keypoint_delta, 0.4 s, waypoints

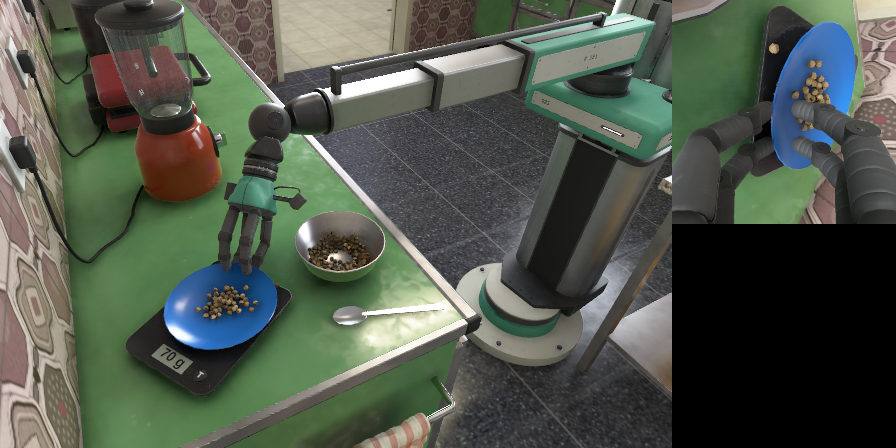R -161 555 548, -19 70 -68, -19 -71 -68, 13, tips 18 -14 147, 18 15 147, -18 15 147, -18 -16 147. Camera 598, 0 65 76, 100 0 0

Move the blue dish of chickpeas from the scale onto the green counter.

R500502501499493494504512512t500510500i500491500m500492500r500508500
